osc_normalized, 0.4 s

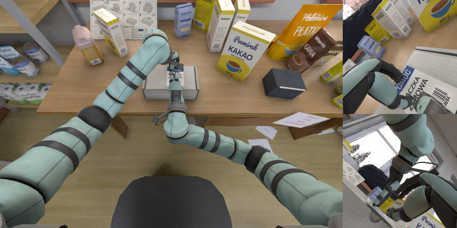R 537 -11 870, 88 -4 -47, 47 0 88, 32, tips 12 16 104, 18 60 105, 4 61 105. L 627 -10 843, 2 -6 -100, -94 35 -4, 40, tips 13 -13 104, 18 -66 105, 4 -65 105. Base. Head 0 48. Camera 188 0 1251, 47 0 -88, 0 -100 0

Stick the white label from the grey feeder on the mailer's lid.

[-0.018, -0.014, 0.002, 0.000, 0.000, 0.000, 0.25, 0.000, 0.000, 0.000, 0.000, 0.000, 0.000, 0.000, 0.000, 0.000, 0.000, 0.000, 0.000, 0.000, 0.000, 0.000, 0.01, -0.005, -0.006, 0.001, 0.000, 0.000, 0.000, -0.001, -0.008, 0.002, 0.000, 0.000, 0.000, 0.000, 0.000]
